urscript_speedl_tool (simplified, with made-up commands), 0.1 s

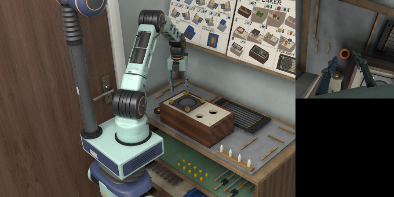R 93 979 1740, 0 100 0, 95 0 -32, 58. Base. Camera 1090, -4 51 86, 100 7 0

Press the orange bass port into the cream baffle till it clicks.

speedl(in_tool([0.000, -0.001, 0.077, 0.00, 0.00, 0.00]), a=5)
rq_move(147)
set_base([0.000, 0.000, 0.00])
